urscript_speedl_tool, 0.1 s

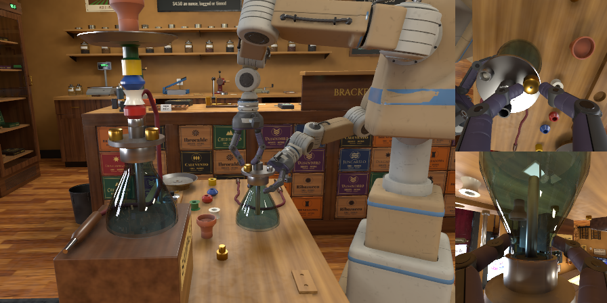R 93 341 991, -67 47 -58, 65 0 -76, 49, tips 0 -32 145, 0 33 146. L 57 250 968, 0 100 0, -97 0 -26, 19, tips 0 18 146, 0 -17 147. Base. Camera 462, 0 22 97, 100 1 0

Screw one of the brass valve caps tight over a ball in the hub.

speedl(in_tool([0.000, 0.000, 0.000, 0.00, 0.00, 0.00]), a=5) # right
rq_move(187) # right
set_thumb([0.000, 0.000, 0.000]) # right
set_index([0.000, 0.000, 0.000]) # right
speedl(in_tool([0.000, 0.000, 0.000, 0.00, 0.00, 0.00]), a=5) # left
rq_move(216) # left
set_thumb([0.000, 0.000, 0.000]) # left
set_index([0.000, 0.000, 0.000]) # left
set_base([0.000, 0.000, 0.00])
